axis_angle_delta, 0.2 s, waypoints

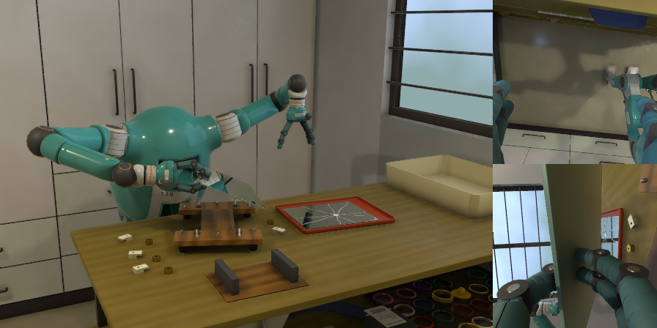R 587 -97 189, 34 94 -8, -1 -8 -100, 0, tips 0 -9 145, 12 7 146, -12 7 146. L 270 450 170, -1 0 -100, 0 -100 0, 126, tips 0 75 145, 12 -74 147, -12 -74 147. Base. Camera 1993 -771 640, -84 48 -26, 50 87 0

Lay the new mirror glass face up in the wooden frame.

right position: -3.7 -2.5 -1.0; rotation: 0.24 -0.04 -0.97 6.1; thumb: 0.0 3.3 -2.5; index: 0.0 -1.7 -0.7; middle: 0.0 -1.9 -0.8
left position: -0.1 0.0 0.0; rotation: -0.24 -0.97 0.02 0.4
base: 0.0 0.0 0.0
